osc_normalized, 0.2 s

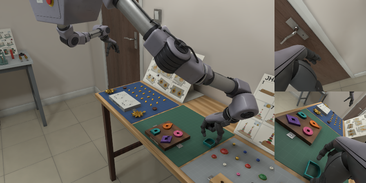R 250 -580 40, 0 0 -100, 27 96 0, 28, tips 15 17 125, 23 76 126, 5 43 74, -11 40 66, -27 38 60. L 592 424 158, 0 0 -100, -100 0 0, 96, tips 15 12 123, 26 -105 124, 5 -106 125, -16 -106 122, -40 -102 103. Base. Camera -482 -837 614, 66 61 -44, 67 -74 -3

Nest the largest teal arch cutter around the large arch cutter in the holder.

[-0.003, -0.004, -0.072, 0.000, 0.000, 0.000, 0.41, 0.000, 0.000, 0.000, 0.000, 0.000, 0.000, 0.000, 0.000, 0.000, 0.000, 0.000, 0.000, 0.000, 0.000, 0.000, 0.000, 0.000, 0.000, 0.000, 0.000, 0.000, -1.00, 0.000, 0.000, 0.000, 0.000, 0.000, 0.000, 0.000, 0.000, 0.000, 0.000, 0.000, 0.000, 0.000, 0.000, 0.000, 0.000, 0.000, 0.000]
